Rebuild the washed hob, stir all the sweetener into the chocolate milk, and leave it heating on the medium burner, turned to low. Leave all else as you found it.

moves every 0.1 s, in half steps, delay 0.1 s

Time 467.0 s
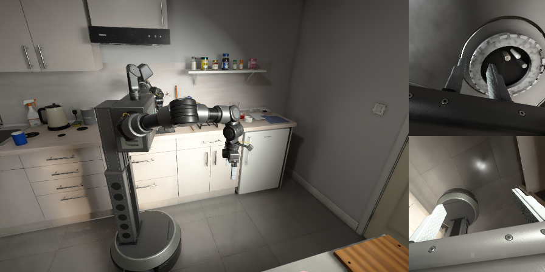C523 R532636457500600500509500400110e479552429 L385666737500600500457500590035e358563692

L469414501500484500540
L434428505500466500540
L398450508500450500540
L374468510500440500528
L363482512500434500500
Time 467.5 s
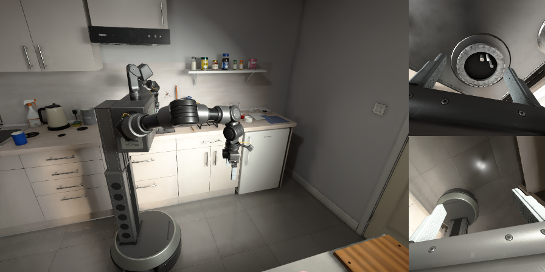C523 R532636457500600500509500400110e479552429 L370649738500600500436500577103e351553685

L362492510500432500500
L381498508499440502500
L408498505499454502500
L444500505500472503500
L473500502502486501500
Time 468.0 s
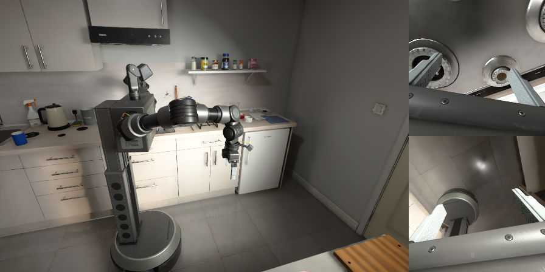C523 R531636457500600500509500400110e479552429 L343647740500600499408501540110e342556680

hold
hold
hold
hold
hold
B497500502
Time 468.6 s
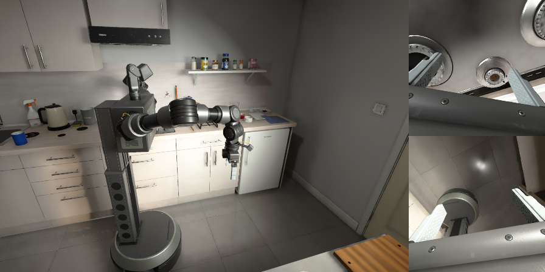C523 R532636457500600500509500400110e479552429 L340647740500600500406500534110e341557680

B489500509
B476500519
B463499529
R489492502 L486502499 B452498538
R490492503 B444498544
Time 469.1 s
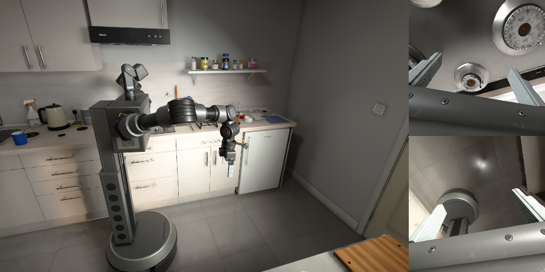C523 R526637465499600500515500401110e476552432 L318647736499600500404499528110e326557677

B438497547
R501502498 L501498498 B434497550
L500496497 B433497552
B435497549
B440497546
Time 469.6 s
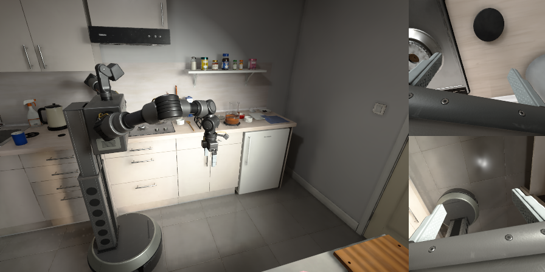C523 R507636485500600500530500405110e462552445 L257647718500600500401500513110e272557660

B446498541
B456498533
B467499525
R506504499 L507496500 B481499515
R507504498 L512498504
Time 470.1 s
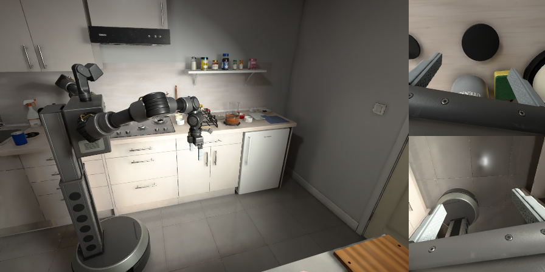C523 R486635498500600500544500410110e449552453 L205647693500600500400500498110e231557639

hold
hold
hold
hold
hold
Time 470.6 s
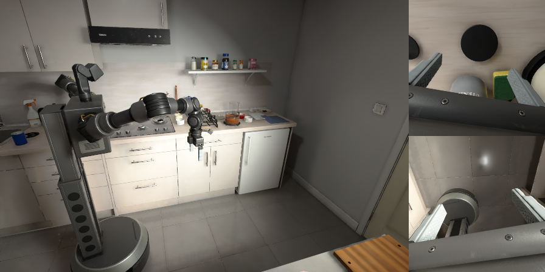C523 R487636498500600500544500410110e448552453 L206647693500600500400500498110e229557638

hold
hold
hold
hold
hold
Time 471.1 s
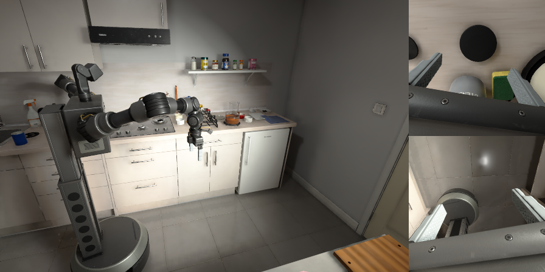C523 R487636498500600500544500410110e448552453 L205647693500600500400500498110e228557637

L497516498
L498534496
L501556496
L499568494500502500500
L500562497
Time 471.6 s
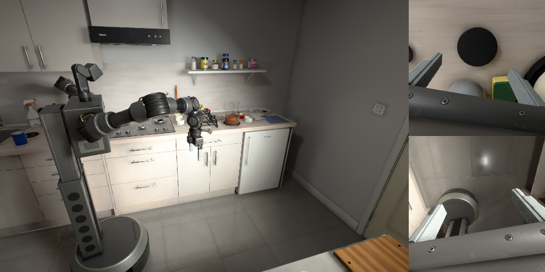C523 R487636498500600500544500410110e448552453 L205653692500600500400500498110e227560638

L498544499
L500522500
hold
hold
hold
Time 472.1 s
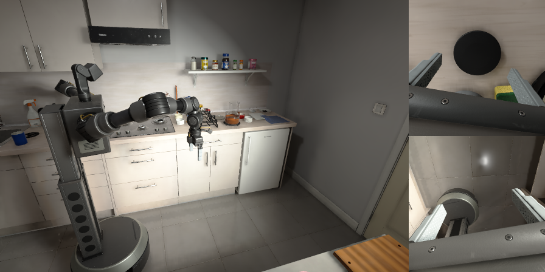C523 R486636498500600500544500410110e448552453 L205662692500600500400500499110e226566638

hold
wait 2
L500498497
hold
L498498499
hold
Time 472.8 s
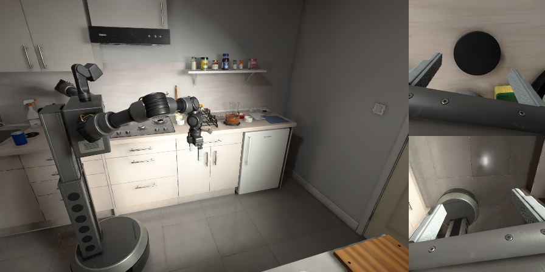C523 R486636498500600500544500410110e448552453 L205662692500600500400500499110e226566638

hold
hold
L500520500
L500540500
L502548501
L500544503
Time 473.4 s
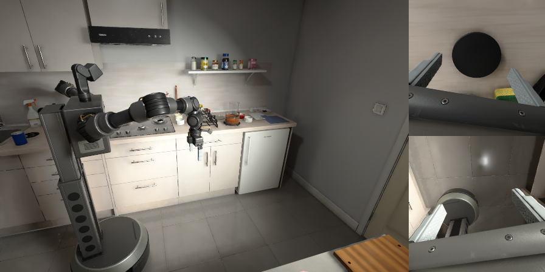C523 R487636498500600500544500410110e448552453 L205666692500600500400500499110e225569639

L500536500
L498528499
L501516498
hold
hold
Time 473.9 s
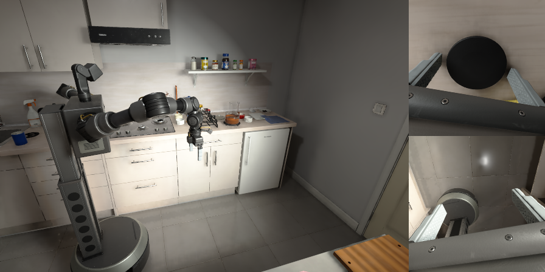C523 R486636498500600500544500410110e448552453 L205674692500600500400500499110e225574640

hold
L500500500501500498460
L500500500501500498460
L500500500500500500460
L500498500500500500460
L500498500500500500490
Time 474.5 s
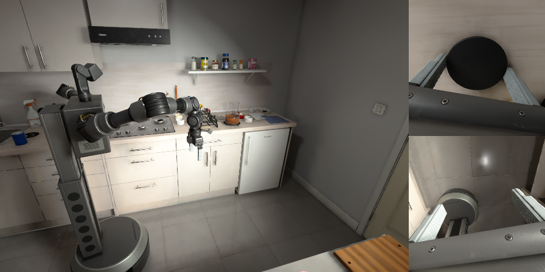C523 R486636498500600500544500410110e448552453 L205674692500600500400500499095e225574640

L500498500500500500490
L500488500500500500490
L498468499
L498438499
L500412497
L500388497
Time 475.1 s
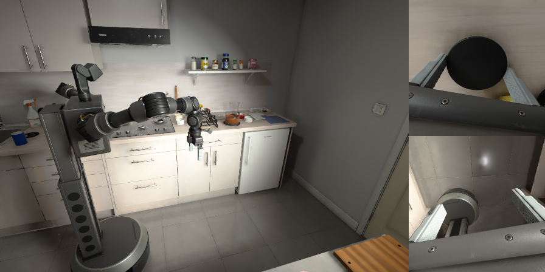C523 R486636499500600500544500410110e448552453 L205669692501600500400501499095e225571639

L500376497
L498384499
L500410500
L502444501
L499474502
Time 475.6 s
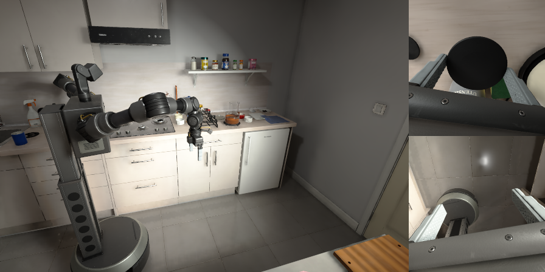C523 R486636498500600500544500410110e448552453 L205642692500600500400500499095e228554636

hold
hold
hold
L501500498
R501510498e500510500 L501508498e502506501
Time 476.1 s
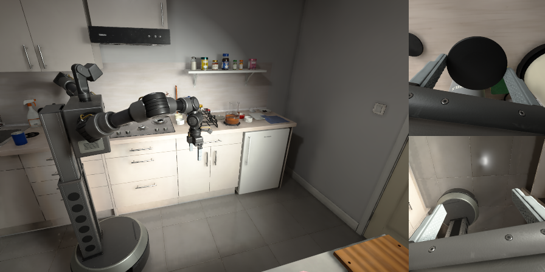C523 R486636498500600500544500410110e448552453 L204639692501600500400501499095e229552636

R500526500e500524500 L500522500e502522501
R500544500e500542500 L500540500e500538500
R500554500e503550500 L500554500e497550500
R500552500e501550498 L501552498e497548500
R500548500e501546498 L501546498e500546500
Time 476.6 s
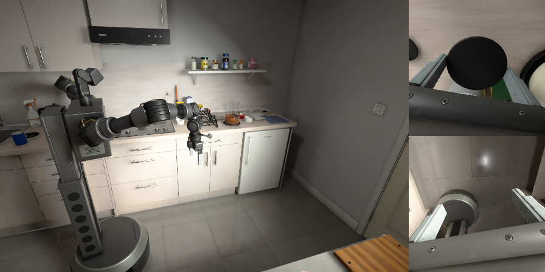C523 R486643498500600500544500410110e448559453 L204647692501600500400501499095e229559636

R501542498e500544500 L501540498e501542498
R501544498e500544500 L500542500e500544500
R500540500e500542500 L500538500e500542500
R500528500e497532500 L500524500e503532500
hold
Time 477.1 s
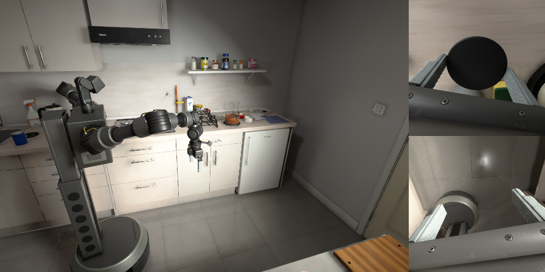C523 R486655499500600500544500410110e448570453 L205659692501600500400501499095e229570636

hold
hold
hold
hold
L526492509500512500500
L553482520500524500500
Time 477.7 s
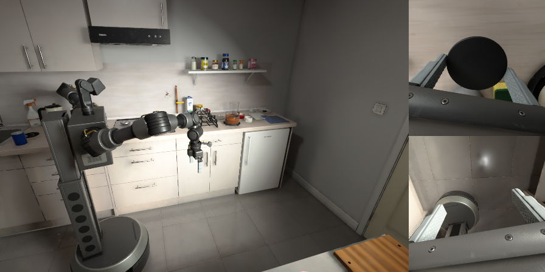C523 R486656498500600500544500410110e448572453 L204659692501600500400501499095e229572636

L587476534500542500500
L611478542500554500500
L625484547500560500500
R500500500 L631488549500562500500
L630490551500564500500
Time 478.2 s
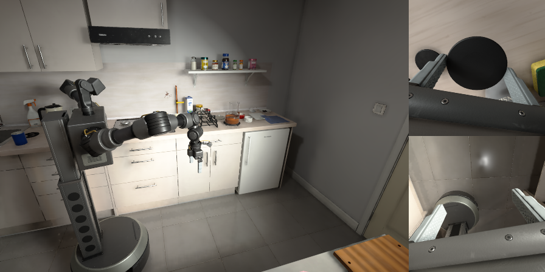C523 R487656498500600500544500410110e448572453 L225655700500600500406500533095e235566640

L628490550500564500500
L627492548500562500500
L627492548500562500500
L628492550501562498500
L630492551500562497500
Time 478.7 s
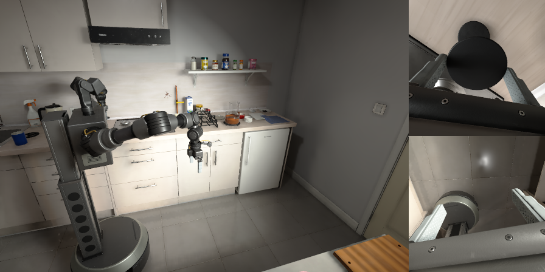C523 R486656498500600500544500410110e448572453 L257653712499600500436500577095e249563653

L628494550498562499500e589496552
L624494549500560500500e595496550
L616496545503556500500e593496543
L601500539501548498500
L566514525501532498500
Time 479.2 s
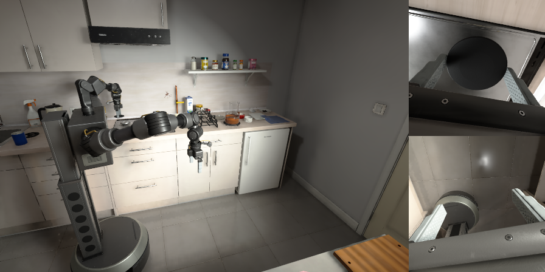C523 R487656499500600500544500410110e448572453 L287652725499600500483500599095e271562666

L533526513501516498500
L508524503501506498500
hold
hold
hold
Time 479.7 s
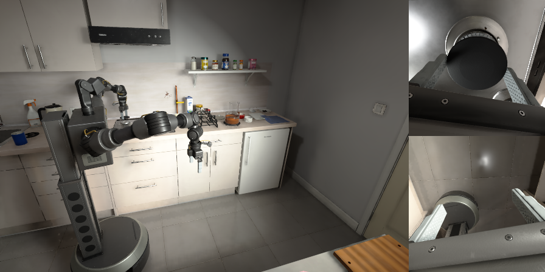C523 R486656499500600500544500410110e448572453 L296657728500600500499500600095e278565670

hold
hold
L499514502
L499530502
L497540500
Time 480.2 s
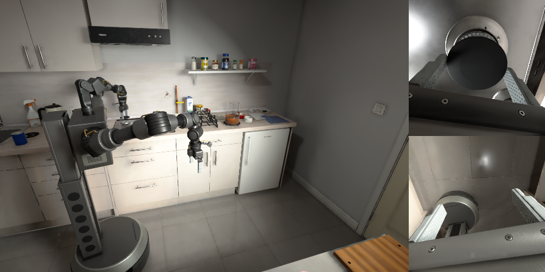C523 R486656498500600500544500410110e448572453 L296657728500600500499500600095e278565670

L500538500
L500530500
L500522497
L498514499
L500512500
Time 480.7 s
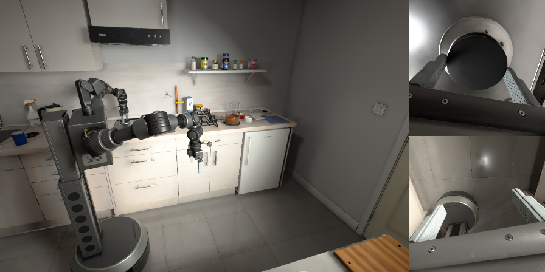C523 R486656498500600500544500410110e448572453 L296666728500600500499500600095e277571672

L500508500
hold
hold
L500500500500500500513
hold
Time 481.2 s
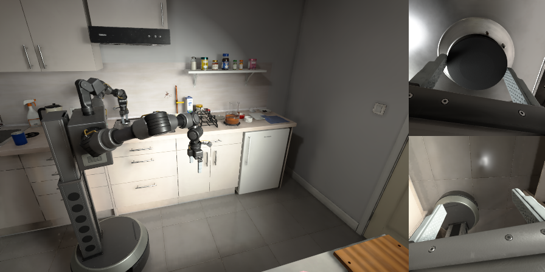C523 R486656498500600500544500410110e448572453 L296667728500600500499500600095e277572673

hold
hold
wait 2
L500486500
L501464498
L500442497502500501474
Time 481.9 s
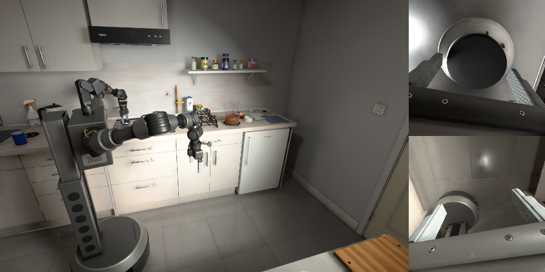C523 R486656498500600500544500410110e448572453 L296666729500600500499500600108e277572673

L497430490500502500500
L488432473500508500500
L475444443500516500500
L463458417500524500500
L455468401500530500500e427446427
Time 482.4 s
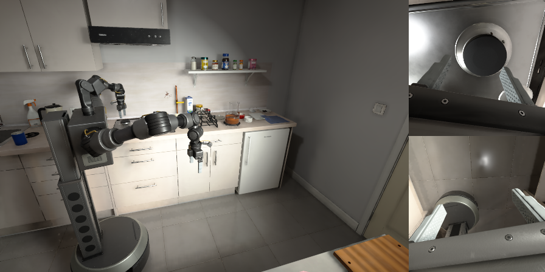C523 R487656499500600500544500410110e448572453 L293651721500600500506500600082e273561666

L457476407500528500500
L468484426500522500500
L482492454497512500500
L492498481497506500500
hold
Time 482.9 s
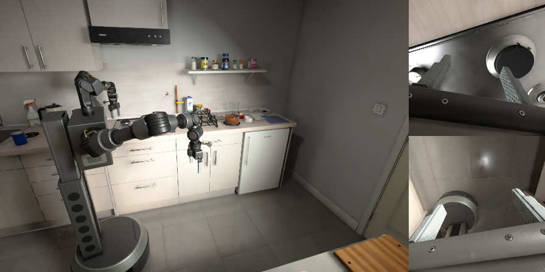C523 R486656498500600500544500410110e448572453 L286647704500600501523499597082e259551651

hold
hold
L500500497 B499500500
B493500503
B483500509
